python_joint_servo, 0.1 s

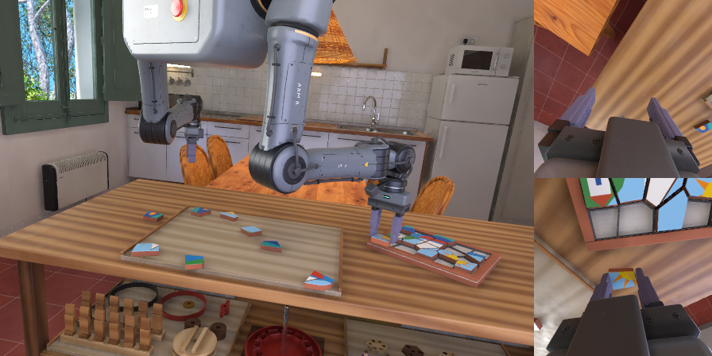R joints -10 -2 14 105 7 -96 -22, 362 -337 72, 0 1 -100, 1 -100 -1, 45. L joints 5 4 35 97 3 -104 -72, 389 495 133, 0 0 -100, -57 -82 0, 94. Torso joints 595. Base. Camera -558 -682 423, 75 62 -23, 65 -76 7
right.servo_j([-0.167, -0.037, 0.242, 1.834, 0.129, -1.670, -0.384])
right.gripper.move(0.045)
left.servo_j([0.093, 0.073, 0.603, 1.695, 0.044, -1.815, -1.251])
left.gripper.move(0.094)
torso.move(0.595)
base.move(0.000, 0.000, 0.000)

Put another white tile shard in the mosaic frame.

right.servo_j([-0.061, -0.010, 0.339, 1.725, 0.114, -1.665, -0.436])
right.gripper.move(0.041)
